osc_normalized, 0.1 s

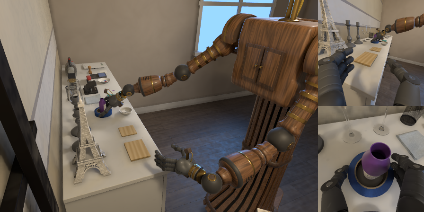R 727 -634 33, 64 -42 -64, -43 -89 15, 100, tips 0 -62 145, 23 56 147, 0 56 147, -23 60 147. L 596 -23 102, 29 -96 0, -96 -29 0, 84, tips 0 52 145, 23 -50 147, 0 -50 147, -23 -50 147. Camera 970 587 707, -42 -78 -47, -89 46 3

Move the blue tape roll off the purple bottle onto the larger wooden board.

[0.000, 0.000, 0.000, 0.000, 0.000, 0.000, -0.50, 0.000, 0.065, 0.007, 0.000, -0.026, 0.003, 0.000, -0.024, 0.002, 0.000, -0.038, 0.002, 0.000, 0.000, 0.000, 0.000, 0.000, 0.000, -0.34, 0.000, 0.000, 0.000, 0.000, 0.000, 0.000, 0.000, 0.000, 0.000, 0.000, 0.000, 0.000]
